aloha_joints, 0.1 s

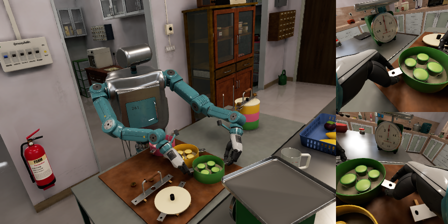R joints 71 -1 -61 53 32 -49 68, 682 67 52, 6 50 -87, 99 -12 0, 9, tips 14 30 124, 15 63 125, 6 45 62. L joints 68 16 -2 34 49 -67 -16, 706 265 53, -6 -50 -86, -99 12 0, 7, tips 15 -32 124, 15 -65 125, 6 -43 69. Torso joints 255. Base. Camera 1466 -248 714, -88 28 -38, 35 93 -11
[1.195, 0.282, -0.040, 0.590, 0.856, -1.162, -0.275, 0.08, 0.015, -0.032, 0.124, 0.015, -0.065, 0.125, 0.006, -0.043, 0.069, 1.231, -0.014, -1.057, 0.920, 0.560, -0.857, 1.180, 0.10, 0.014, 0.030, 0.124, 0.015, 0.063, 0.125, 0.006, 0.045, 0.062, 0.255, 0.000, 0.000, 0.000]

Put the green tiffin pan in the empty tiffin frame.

[1.195, 0.283, -0.040, 0.595, 0.855, -1.165, -0.271, 0.00, 0.017, -0.050, 0.117, 0.018, -0.046, 0.118, 0.006, -0.043, 0.067, 1.231, -0.013, -1.056, 0.923, 0.559, -0.860, 1.182, 0.00, 0.018, 0.050, 0.118, 0.018, 0.045, 0.119, 0.006, 0.045, 0.063, 0.255, 0.000, 0.000, 0.000]
